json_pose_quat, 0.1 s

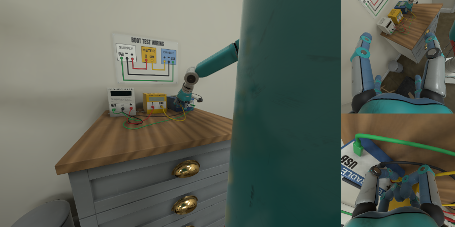R 442 -698 36, 47 -37 -80, 62 79 -1, 5, tips 0 -8 111, 14 0 72, 0 11 111, 3 0 72. L 384 127 428, 26 -79 -55, -87 -45 23, 126, tips 0 73 123, 73 0 123, 0 -73 123, -73 0 123. Base. Head -58 13. Camera 127 -79 155, 52 -83 -23, -85 -53 0
{"right": {"position": [0.442, -0.698, 0.036], "rotation": [0.297, 0.308, 0.898, -0.107], "gripper": 0.005, "thumb": [0.000, -0.008, 0.111], "index": [0.014, 0.000, 0.072], "middle": [0.000, 0.011, 0.111], "ring": [0.003, 0.000, 0.072]}, "left": {"position": [0.384, 0.127, 0.428], "rotation": [0.328, 0.778, -0.411, 0.343], "gripper": 0.126, "thumb": [0.000, 0.073, 0.123], "index": [0.073, 0.000, 0.123], "middle": [0.000, -0.073, 0.123], "ring": [-0.073, 0.000, 0.123]}, "base": [0.000, 0.000, 0.000], "head": [-1.011, 0.230]}

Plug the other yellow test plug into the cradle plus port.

{"right": {"position": [0.441, -0.697, 0.037], "rotation": [0.296, 0.308, 0.898, -0.106], "gripper": 0.000, "thumb": [0.000, -0.006, 0.109], "index": [0.022, 0.000, 0.115], "middle": [0.000, 0.005, 0.108], "ring": [0.008, 0.000, 0.069]}, "left": {"position": [0.385, 0.127, 0.428]}, "head": [-1.010, 0.230]}
